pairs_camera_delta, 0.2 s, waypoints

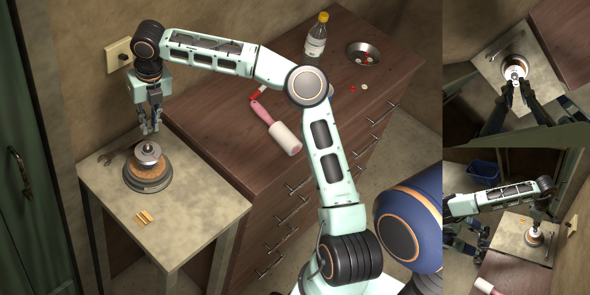R -184 -57 1379, -10 62 78, 90 -28 33, 16. Camera 2141, 10 -62 -78

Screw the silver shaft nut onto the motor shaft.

position x=-5 y=+25 z=+21 rotation rx=+0.1 ry=-3.5 rz=-4.2 grip=-9
